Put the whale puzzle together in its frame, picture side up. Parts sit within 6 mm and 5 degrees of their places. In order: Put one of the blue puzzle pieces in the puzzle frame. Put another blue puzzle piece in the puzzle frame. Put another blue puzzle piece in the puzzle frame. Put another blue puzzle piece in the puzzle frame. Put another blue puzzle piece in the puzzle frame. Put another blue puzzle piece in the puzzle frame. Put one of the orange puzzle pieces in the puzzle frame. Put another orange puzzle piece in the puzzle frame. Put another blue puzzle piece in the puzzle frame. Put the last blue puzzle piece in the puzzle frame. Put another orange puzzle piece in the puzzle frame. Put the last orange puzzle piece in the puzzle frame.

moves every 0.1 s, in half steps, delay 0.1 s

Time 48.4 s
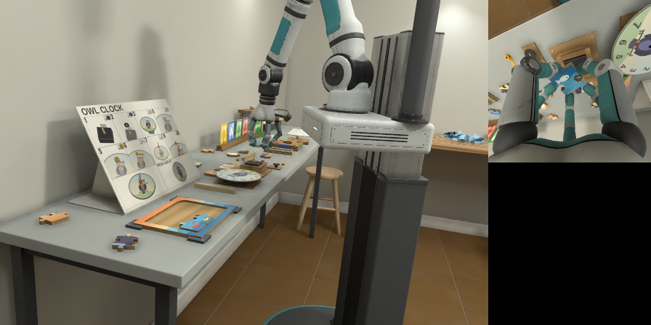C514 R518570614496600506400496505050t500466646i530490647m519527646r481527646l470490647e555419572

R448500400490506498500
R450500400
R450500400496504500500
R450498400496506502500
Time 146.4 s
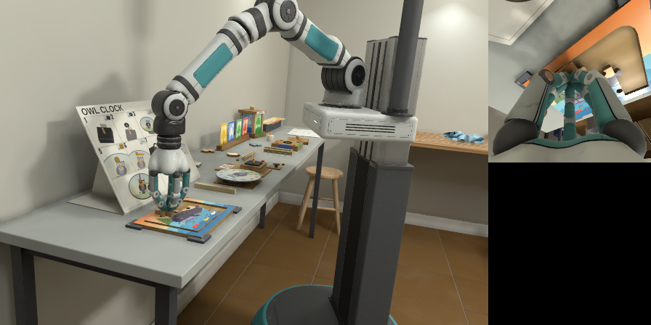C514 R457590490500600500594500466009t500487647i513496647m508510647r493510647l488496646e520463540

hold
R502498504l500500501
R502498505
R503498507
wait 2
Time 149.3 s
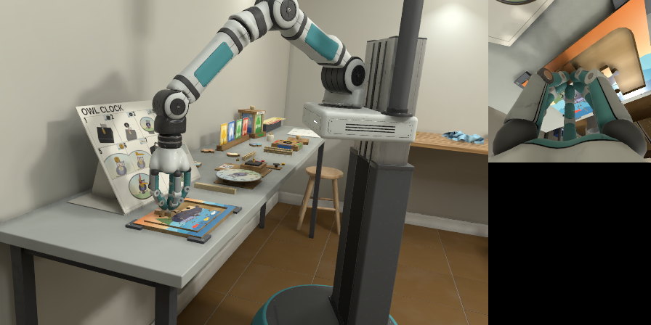C514 R457589491500600500594500466017t500483646i516495647m510513647r491513647l485495646e520462540

Rt500489500i511496500m507510500r493510500l488496500
Rt500491500i509497500r494508500l491497500
hold
Rm502503500
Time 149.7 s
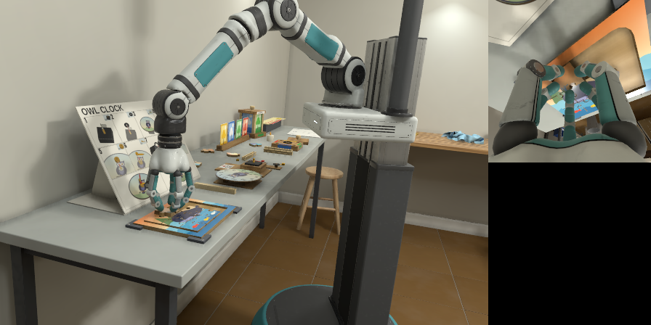C514 R457589491500600500594500466042t500470646i527491646m517523647r483523646l473491646e520462540

Rl498499501
hold
R501496502l498499501
R501494502
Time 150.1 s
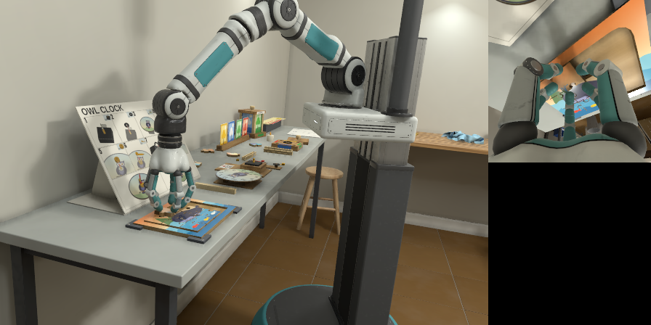C514 R457589491500600500594500466046t500469647i529491647m518525647r482525647l471490647e520462540

R501494502
R503494503
R503492503
Rl500501500
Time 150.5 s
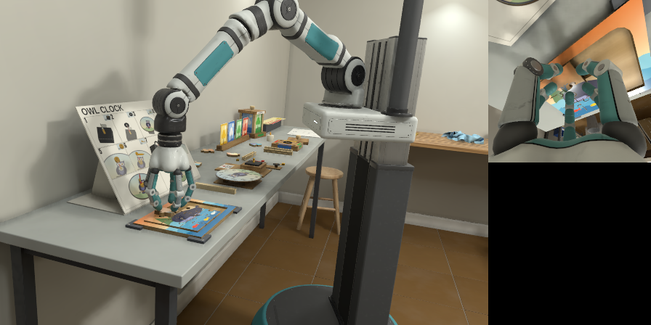C514 R457588491500600500594500466046t500469647i529491647m518525647r482525647l470490647e520461540

R501494502
hold
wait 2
R503496501
R503494501
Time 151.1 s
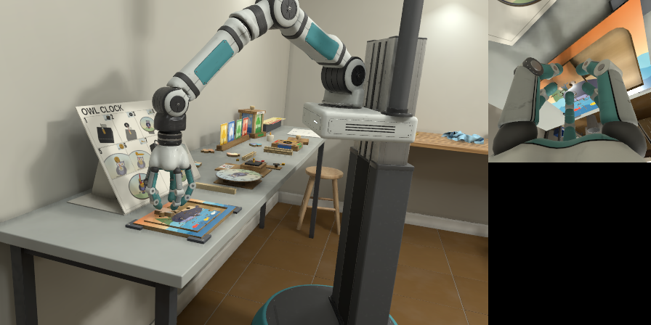C514 R457588491500600500594500466046t500469647i529491647m518525647r482525647l470491647e521461540

hold
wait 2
R501496502t500503500i497501500m498497500r502497500l504501500
Rt500507500i493502500m496494500r504494500l508502500
Rt500510500i490503500m494492500r506492500l510503500
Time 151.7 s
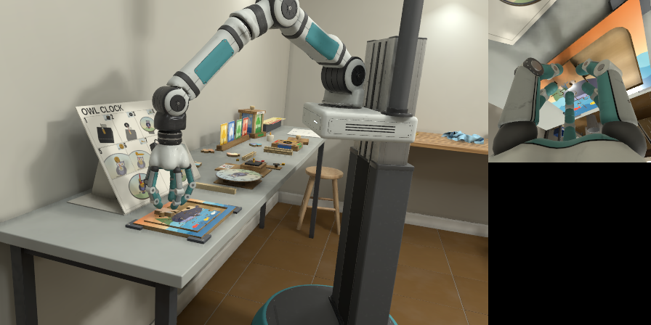C514 R457587491500600500594500466041t500472647i527491647m517523647r483523647l473492647e521461540

Rt500511500i489504500m493491500r507491500l511503500
Rt500511500i489504500m493490500r507490500l512503500
Rt500503500i497501499m498498499r501498499l504501499
Rt500505498i492502496m495493496r504494496l508503496
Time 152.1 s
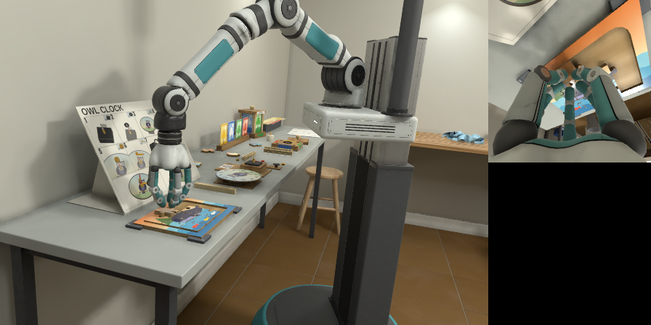C514 R457587491500600500594500466018t500483647i516495646m510514646r490514646l485495647e521461541

Rt500502500i497501500m498498500r502498500l503501499
Rt500504500i497501501m498497501r502498501l503501500
Rt500503501r501499502
Rt500502499i498501499m499498499r501498499l502501499
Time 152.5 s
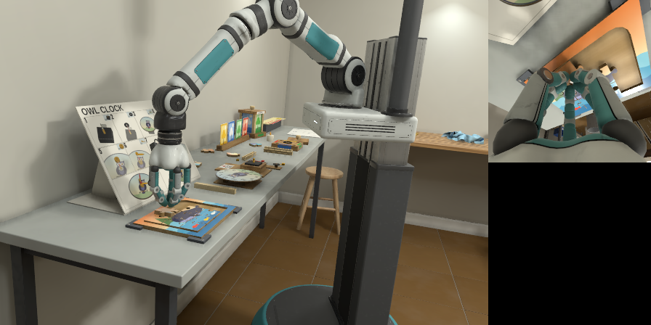C514 R457587491500600500594500466011t500487647i513496647m508511647r492512647l488496646e521461541

Rt500505498i492503496m495494496r504494496l507502497
Rt500501500i498500499m499499499r501498499l501500500
Rt500503499i496501498m498497498r502497498l503501498
R500498500
Rt500499500i501500501m500500501r500500501l499500501
R500496500t500499500r500500501
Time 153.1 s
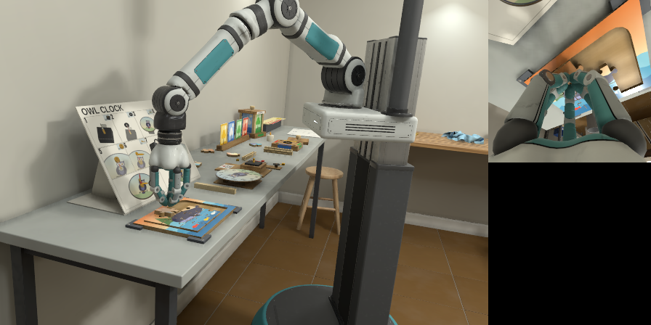C514 R457587491500600500594500466007t500489646i511497646m507509646r493510645l489497645e521461540

R500496500
R500498500t500501500
hold
hold
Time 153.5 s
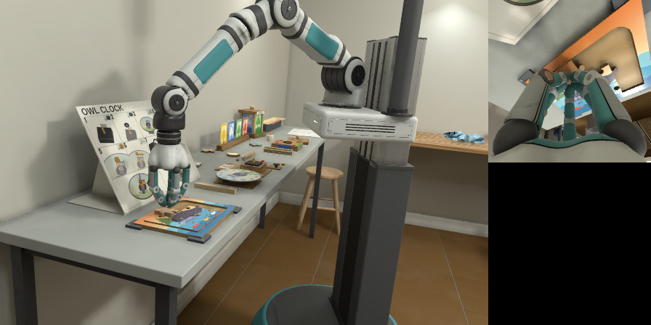C514 R456587491500600500594500466010t500487647i512496647m507510647r492511647l488496647e520462540

R501498502
R501500502
R501506502
R501508502
hold
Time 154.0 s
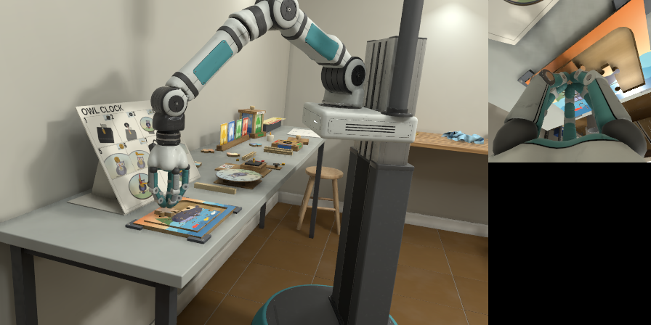C514 R456588491500600500594500466010t500487647i512496647m507510647r492511647l488496647e520463540

hold
hold
R503500501
hold
hold
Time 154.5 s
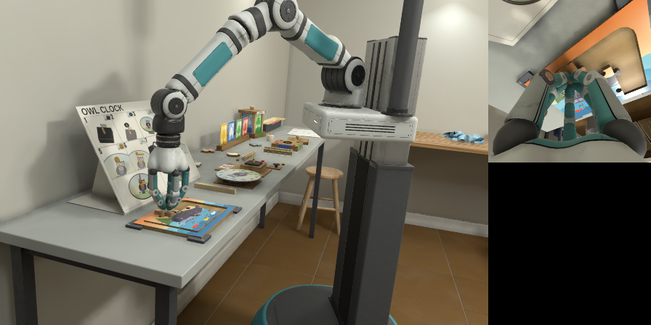C514 R456589491500600500594500466010t500487647i512496647m507510647r492511647l488496647e520463540

hold
R502498504
R502500504
hold
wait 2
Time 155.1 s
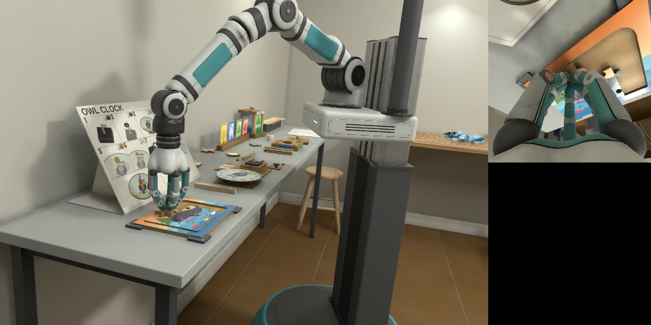C514 R456589491500600500594500466010t500487647i512496647m507510647r492511647l488496647e520463540

R503498501
R503500501
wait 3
Rl501500500
R504498500
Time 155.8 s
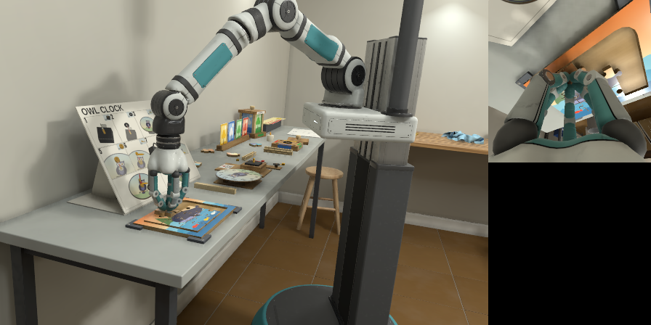C514 R456590491500600500594500466009t500487647i512496647m507510647r492511647l488497647e520463540

R508498499
R509498500
R508498499
R504498498
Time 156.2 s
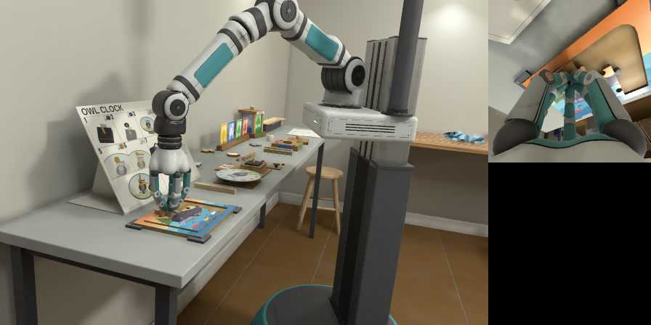C514 R458590490500600500594500466009t500487647i512496647m507510647r492511647l489496647e520463539

R499498498
R496498500
R495498502
R496500506l499499500
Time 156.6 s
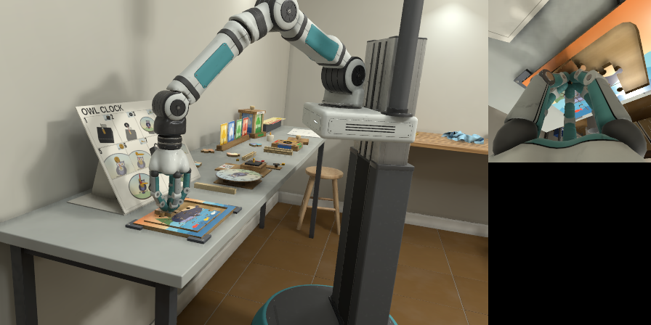C514 R457590490500600500594500466009t500487647i512496647m507510647r493511647l489497647e520463539

R500500509
R504500509
R507496506
R508496503
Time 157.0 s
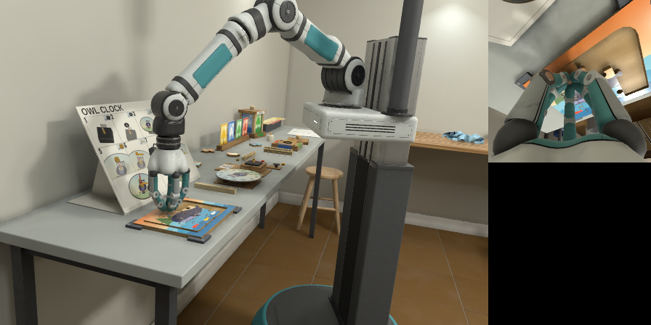C514 R457590491500600500594500466009t500487647i512496647m507510647r492511647l488496647e520463540

R506496499
R505498498
R505498496
R504496498
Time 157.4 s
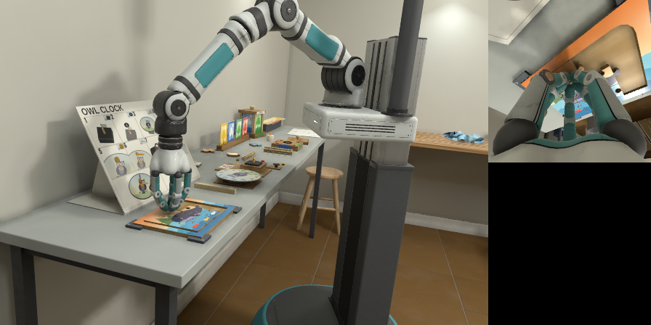C514 R458590490500600500594500466009t500487647i512496647m507510647r492511647l488496647e520463539

R503492501
hold
R501496502
hold
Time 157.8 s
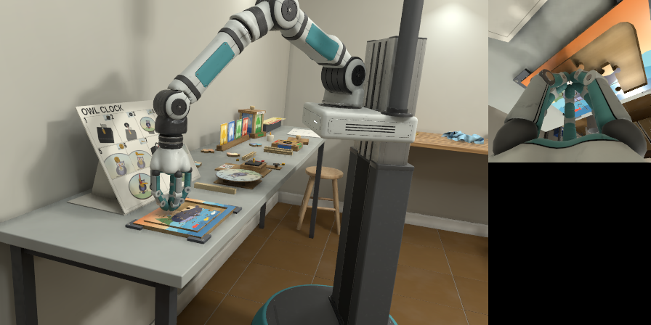C514 R458589490500600500594500466009t500487647i512496647m507510647r492511647l488496647e521462539

hold
Rt500499500i501500500m501501500r500501500l499500500
Rt500495500i504498500m503504500r497503500l496499500
Rt500492500i507497500m505506500r495506500l492498500
Rt500490500i510497500m506508500r494508500l490497500
Rt500489500i511496500m507509500r493510500l489496500
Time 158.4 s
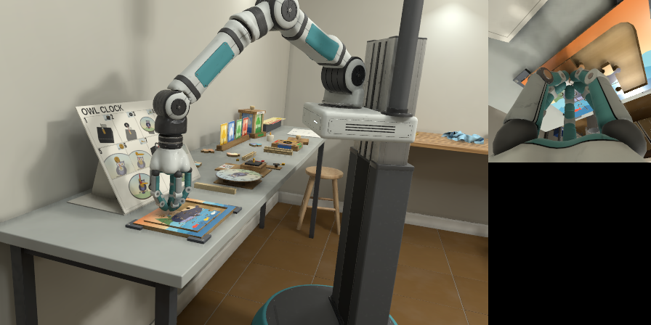C514 R458589490500600500594500466019t500482647i516494647m510514647r490514647l483495646e521462539

Rt500489500i512496500m507510500r493510500l489496500
hold
hold
hold
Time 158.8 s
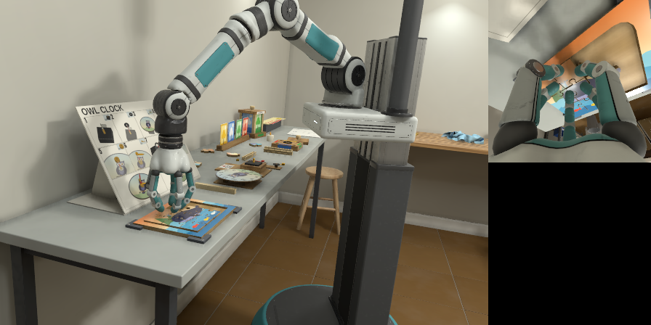C514 R458589490500600500594500466045t500469647i529490647m518524647r482524647l472491646e521462539

hold
hold
R501494502
hold
R503492501
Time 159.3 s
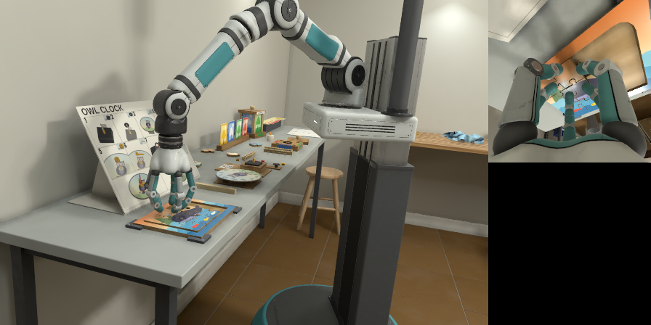C514 R458589490500600500594500466046t500469647i530490647m518525647r482525647l471491646e521462540

R503492503
hold
R501494502
hold
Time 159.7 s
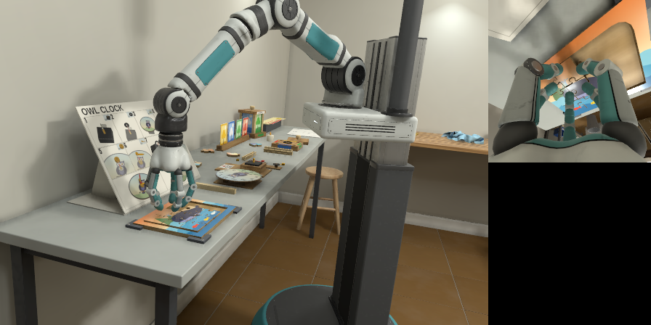C514 R458588490500600500594500466046t500469647i530490647m518525647r482525647l471491646e521462540

hold
hold
R505476506497518503500t500497500i503499500m502502500r498502500l497499500
R506454513494538507500t500493500i506498500m504505500r496505500l493498500
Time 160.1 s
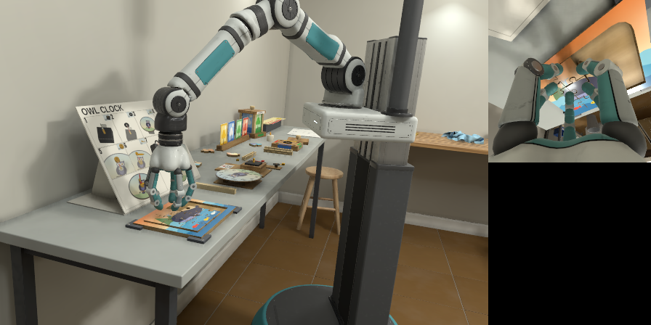C514 R458585491498600499591501458048t500468647i531490647m519526647r481526647l470490646e522460540

R509432533488554512500t500493500i507498500m504506500r496506500l493497500
R516424554484566514500
R523432580479572516500l497499500
R525452599474572516500
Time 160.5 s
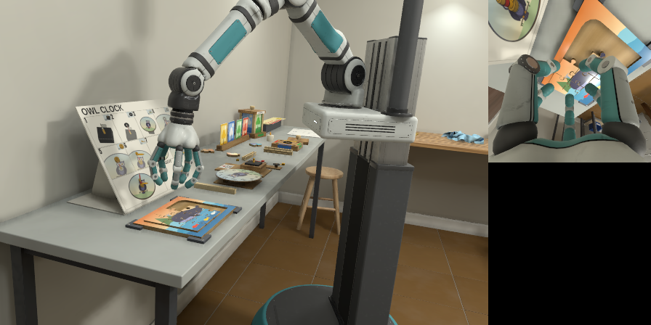C514 R461571504484598489559501420060t500462647i537488647m522531647r477531647l464488647e530441551

R526472607475572513500
R528486610477572508500
R530494609481570502500
R528496610483570497500
